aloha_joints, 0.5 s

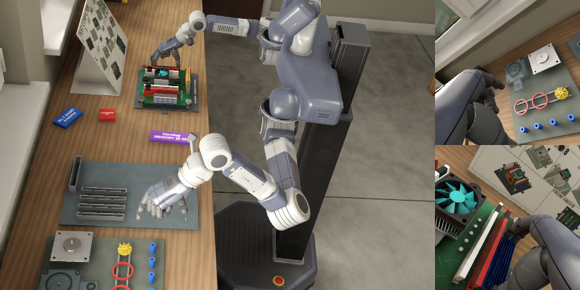R joints 85 75 -86 96 76 -58 5, 489 -390 45, 0 7 -100, 99 10 0, 78, tips 15 -3 125, 24 90 125, 6 90 125, -10 43 56, -22 41 51. L joints 93 84 -46 85 74 -96 3, 380 573 252, 0 1 -100, -94 -34 -1, 72, tips 15 13 123, 15 -106 123, 6 -43 74, -10 -40 66, -21 -39 59. Torso joints 456. Base. Camera 297 1473 1293, -3 -75 -66, -99 -6 11
[1.619, 1.465, -0.798, 1.478, 1.289, -1.667, 0.045, 0.75, 0.015, 0.013, 0.123, 0.015, -0.106, 0.123, 0.006, -0.043, 0.074, -0.010, -0.040, 0.066, -0.021, -0.039, 0.059, 1.479, 1.309, -1.499, 1.670, 1.333, -1.012, 0.082, 0.81, 0.015, -0.003, 0.125, 0.024, 0.090, 0.125, 0.006, 0.090, 0.125, -0.010, 0.043, 0.056, -0.022, 0.041, 0.051, 0.456, 0.000, 0.000, 0.000]

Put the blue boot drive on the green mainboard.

[1.619, 1.465, -0.798, 1.478, 1.289, -1.667, 0.045, 0.75, 0.015, 0.012, 0.123, 0.015, -0.106, 0.124, 0.006, -0.043, 0.074, -0.010, -0.040, 0.066, -0.021, -0.039, 0.059, 1.475, 1.310, -1.498, 1.667, 1.333, -1.014, 0.084, 0.90, 0.015, -0.004, 0.125, 0.024, 0.097, 0.125, 0.007, 0.097, 0.125, -0.010, 0.041, 0.058, -0.022, 0.041, 0.054, 0.456, 0.000, 0.000, 0.001]
